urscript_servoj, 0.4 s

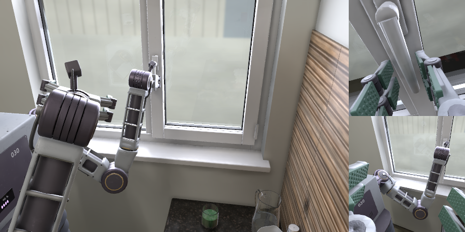R joints 78 29 -24 98 -44 86 -3, 400 -53 833, -40 89 -23, 89 30 -35, 112. L joints 48 1 22 122 105 92 9, 410 618 651, -1 94 -35, 100 1 0, 38. Torso joints 505. Camera 709 -621 1077, -14 89 -43, 99 16 0
servoj([1.3679, 0.5042, -0.4254, 1.7144, -0.7599, 1.4957, -0.0477]) # right
rq_move(0) # right
servoj([0.8299, 0.0126, 0.3763, 2.1279, 1.8285, 1.6128, 0.1506]) # left
rq_move(168) # left
set_torso([0.505])

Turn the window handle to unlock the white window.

servoj([1.3678, 0.5039, -0.4257, 1.7135, -0.7599, 1.4962, -0.0481]) # right
servoj([0.8278, 0.0134, 0.3801, 2.1276, 1.8329, 1.6086, 0.1509]) # left
rq_move(236) # left
